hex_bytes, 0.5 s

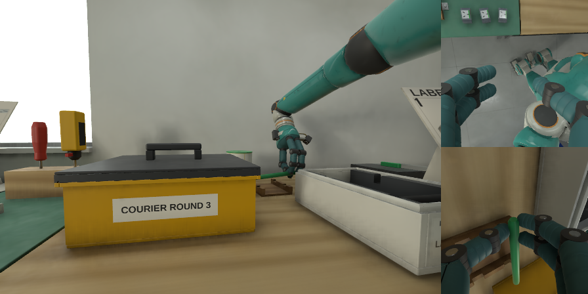R 205 94 487, -6 83 -55, 18 -54 -82, 7, tips 0 -13 145, 12 11 146, -12 11 146. L -333 -253 -62, 18 96 23, 98 -19 5, 41, tips 0 29 146, 12 -28 147, -12 -28 147. Base. Head -32 3. Camera 153, 0 5 100, 100 0 0

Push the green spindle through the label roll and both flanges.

85490A2AC8B6DD084CFFF800800800800800800800800800800800800800800800AD7800800800800800800800800800800800800800800
